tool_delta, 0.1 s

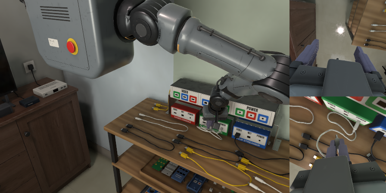R 269 604 856, 1 91 40, 100 1 -3, 10. L -279 345 1256, 0 100 0, 80 0 -60, 94. Base. Camera 704, -2 46 89, 100 5 0

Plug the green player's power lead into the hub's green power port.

R502522479493500516490 L500500500 B500500500
